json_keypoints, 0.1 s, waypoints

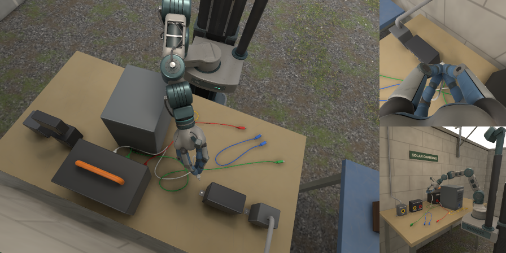R 669 87 213, 58 44 -69, 4 -86 -51, 4, tips 0 -9 159, 9 0 160, 0 14 156, -14 0 156. Base. Camera 858 53 922, -43 -4 -90, -27 96 9
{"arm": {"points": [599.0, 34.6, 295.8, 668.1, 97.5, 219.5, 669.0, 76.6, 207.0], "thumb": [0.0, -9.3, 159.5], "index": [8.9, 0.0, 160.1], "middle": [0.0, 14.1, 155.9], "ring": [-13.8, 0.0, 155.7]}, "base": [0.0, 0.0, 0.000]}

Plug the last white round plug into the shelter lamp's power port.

{"arm": {"points": [619.6, -27.4, 340.8, 697.7, 14.2, 259.2, 694.5, -3.1, 249.7], "thumb": [0.0, 3.3, 152.7], "index": [-9.6, 0.0, 150.0], "middle": [0.0, 5.5, 151.7], "ring": [-5.3, 0.0, 151.6]}}
